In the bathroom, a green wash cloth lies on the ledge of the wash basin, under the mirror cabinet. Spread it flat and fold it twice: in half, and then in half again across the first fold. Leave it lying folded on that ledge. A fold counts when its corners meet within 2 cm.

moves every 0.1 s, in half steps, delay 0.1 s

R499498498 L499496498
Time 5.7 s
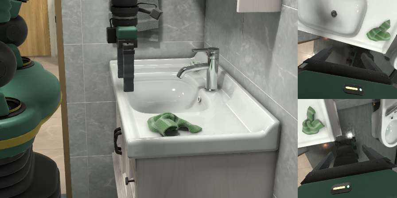C520 R483591536500600500517500402110e422489500 L477588647500600500518500402110e417493605

B503504500
B512513500
B522524500
B531533500
L503508516 B535538500
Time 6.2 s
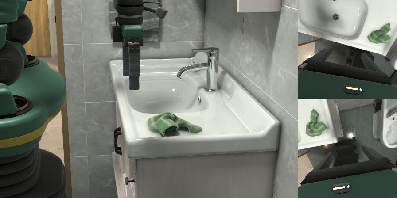C520 R490591544500600501517501402110e429489510 L484587656500600501518501402110e424493616

B535538500
B531533500
B523524499
B512512499
hold
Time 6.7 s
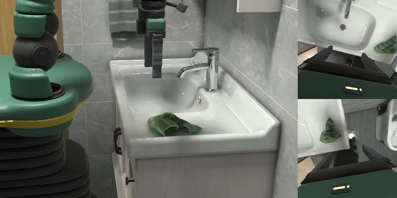C520 R502591566499600499517499402110e440489528 L496589677500600499518499402110e435493633

hold
hold
L500498500
hold
hold
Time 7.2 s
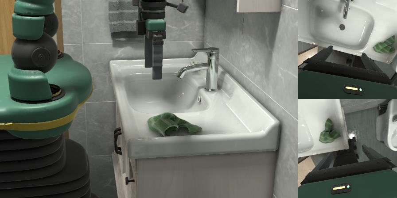C520 R502591563500600500517500401110e440489527 L496588674500600500517500402110e435493633

hold
hold
hold
hold
R514510509500484500460 L503510473500504500460
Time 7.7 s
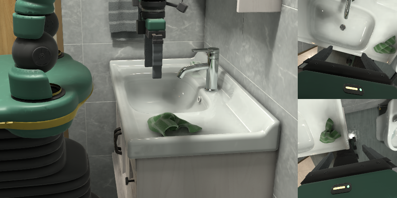C520 R501591564500600500517500401110e440489528 L495588675500600500517500402110e435493633

R528522520500468500460 L505524448500510500460
R539530527501452502460 L508532432500516500460
R541534528501442502460 L511534427500518500467
R539532527500436500467 L509532428497520500500
R535528525502436499500 L506530434497520500500
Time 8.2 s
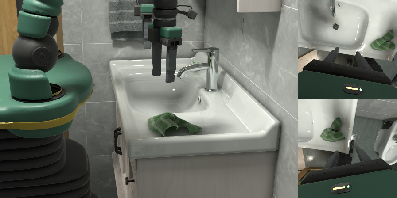C520 R511599571498600499558500419050e454493535 L498596659500600499504499400060e435492629

R531526523503436500500 L506528439499520498500
R530526522501436502500 L505526442500520500500
R531524521500436500500 L505526445498520501500
R531524521502436499500 L505526445497520500500
R530524522503436500500 L507524447499520498500
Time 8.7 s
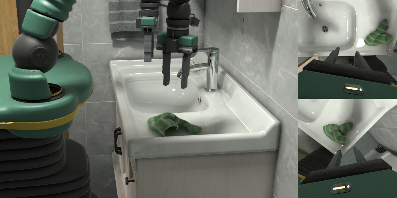C520 R520607577498600499594502465046e466499539 L500605644499600498485498401060e437493627

R530524522501434502500 L505524445500520500500
R528524520500436500500 L505526445500520500500
R528528520502436499500 L507526444497520500500
R528530520502436499500 L505528445497520500500
R528534520500436500500 L505534445499520498500
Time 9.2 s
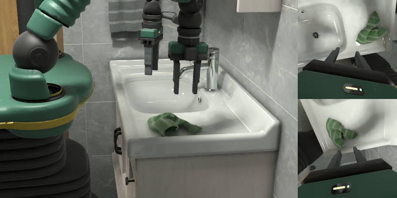C520 R528615583497600498597503524046e477507542 L502613630499600498467497406060e442494626

R527538522501436502500 L505540442499520498500
R528544520503436500500 L507546441498520501500
R530550519502440499500 L507556441498518501500
R527554519502446499500 L507562444499516498500
R519546516500466500500 L505552456499510498500
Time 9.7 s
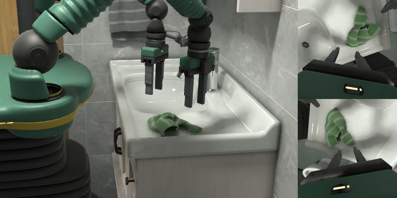C520 R536628589497600497569504572046e488520545 L504627615498600497451496413060e454500623

R511530509 L501536470
R504512505502498499500 L500516484
R500502500
hold
hold
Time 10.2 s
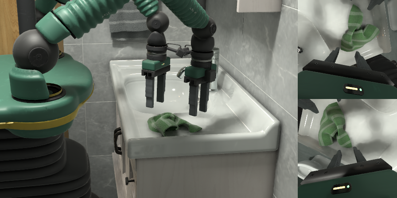C520 R538633590497600497564504576046e490524546 L504632611498600497450496414060e458503622

hold
hold
R497494500 L497496500
R497492500 L497494500
hold
hold
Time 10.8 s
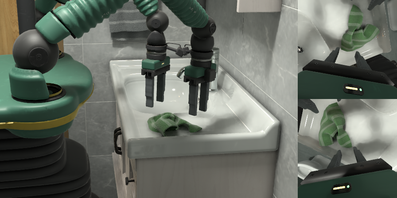C520 R538632590497600497565504576046e490523546 L504632611498600497450496414060e457502622

hold
R497516500500500500504 L497516500
R497534503 L497534503502502499500
R497544503 L497546503
R497546503 L498548501
R496542501 L497542500
